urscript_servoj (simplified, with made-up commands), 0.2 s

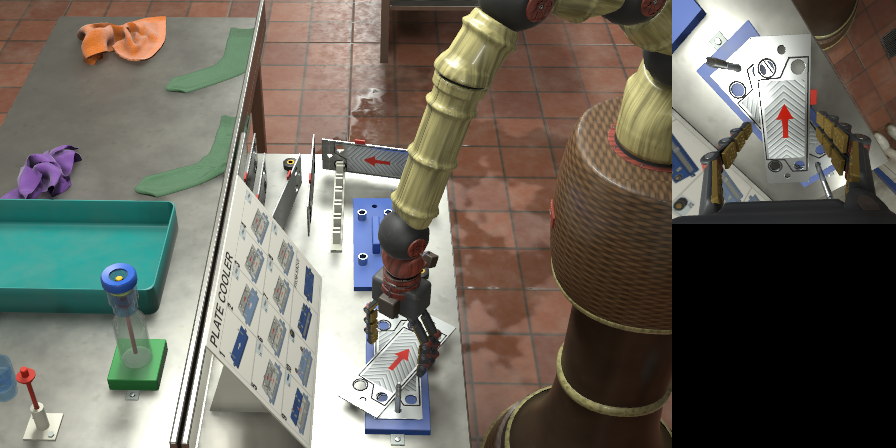R joints -36 45 21 94 0 19 -23, 486 325 899, 0 0 -100, -86 52 0, 102. Torso joints 416. Base. Camera 467 1456 2160, 9 -76 -65, -99 -10 -1
servoj([-0.6196, 0.7886, 0.3719, 1.6470, -0.0055, 0.3334, -0.4040])
rq_move(59)
set_torso([0.416])
set_base([0.000, 0.000, 0.0000])

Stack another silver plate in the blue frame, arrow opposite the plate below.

servoj([-0.6210, 0.8034, 0.3798, 1.6391, 0.0023, 0.3112, -0.4102])
rq_move(115)
set_base([0.000, 0.000, 0.0001])
